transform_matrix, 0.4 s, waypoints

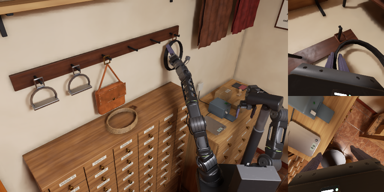R 549 -198 1068, 0 0 -100, 0 -100 0, 110. L 583 451 1641, 80 40 44, 60 -49 -63, 17. Camera -914 543 2225, 83 5 -56, 5 -100 0
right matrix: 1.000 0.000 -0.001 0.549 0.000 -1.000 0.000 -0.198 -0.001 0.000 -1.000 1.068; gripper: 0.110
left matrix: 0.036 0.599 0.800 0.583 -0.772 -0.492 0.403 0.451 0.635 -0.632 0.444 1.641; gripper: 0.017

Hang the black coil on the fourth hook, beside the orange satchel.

right matrix: 1.000 0.000 0.000 0.549 0.000 -1.000 0.000 -0.198 0.000 0.000 -1.000 1.068
left matrix: 0.041 0.606 0.794 0.570 -0.764 -0.493 0.416 0.440 0.644 -0.624 0.443 1.658; gripper: 0.000
